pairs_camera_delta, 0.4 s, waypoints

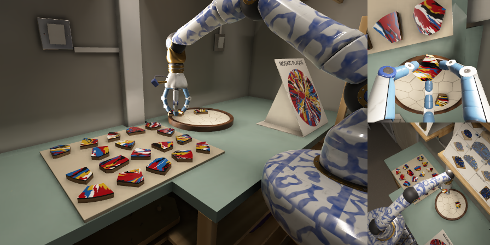R -30 -50 859, -1 95 32, -2 -32 95, 48, tips 0 -32 146, 28 16 146, -28 16 146. Base. Camera 294, 1 -95 -32

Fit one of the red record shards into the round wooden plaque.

position x=+37 y=-21 z=+74 rotation rx=+0.7 ry=-31.2 rz=-10.3 grip=-14 thumb thumb_x=+0 thumb_y=+5 thumb_z=-1 index index_x=-7 index_y=-4 index_z=-2 middle middle_x=+7 middle_y=-4 middle_z=-2 | base forward=+0 left=+0 turn_left=+0.0
